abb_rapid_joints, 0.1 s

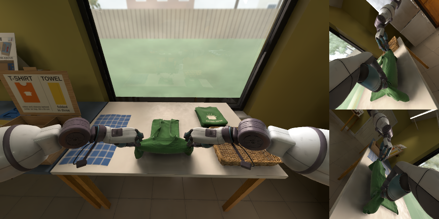R joints 84 72 -68 133 78 -30 -25, 575 -129 136, 38 24 -89, 19 93 33, 0, tips 19 46 154, 25 65 155, 6 64 155. L joints 89 73 -73 132 83 -29 -30, 578 135 134, 37 -24 -90, -17 93 -32, 0, tips 18 -45 154, 26 -63 155, 6 -61 155. Torso joints 412. Base. Head 0 35. Camera 232 0 581, 82 0 -57, 0 -100 0
T_ROB_R: MoveAbsJ [84.1,71.9,-67.5,133.0,77.9,-30.0,-24.6], vmax, fine, tool0;
T_ROB_R: g_MoveTo 0.0;
T_ROB_R: Set_thumb [18.7,45.9,154.1];
T_ROB_R: Set_index [25.3,65.1,155.3];
T_ROB_R: Set_middle [5.9,63.9,155.0];
T_ROB_L: MoveAbsJ [89.1,72.7,-73.0,131.7,83.4,-28.7,-29.9], vmax, fine, tool0;
T_ROB_L: g_MoveTo 0.0;
T_ROB_L: Set_thumb [17.8,-44.9,154.1];
T_ROB_L: Set_index [25.7,-62.8,154.6];
T_ROB_L: Set_middle [5.8,-61.3,155.3];
Set_torso [412.4];
Set_base [0.0,0.0,0.0];
Set_head [0.0,34.9];

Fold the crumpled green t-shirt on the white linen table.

T_ROB_R: MoveAbsJ [82.1,72.8,-68.7,133.1,82.5,-28.1,-30.0], vmax, fine, tool0;
T_ROB_R: Set_thumb [24.7,76.5,142.3];
T_ROB_R: Set_index [28.9,43.3,146.6];
T_ROB_R: Set_middle [6.7,54.1,149.8];
T_ROB_L: MoveAbsJ [87.5,73.7,-74.5,131.8,89.2,-27.4,-36.1], vmax, fine, tool0;
T_ROB_L: Set_thumb [24.8,-75.4,142.5];
T_ROB_L: Set_index [29.0,-43.1,146.9];
T_ROB_L: Set_middle [6.4,-52.2,150.3];
Set_base [0.1,-0.1,0.0];
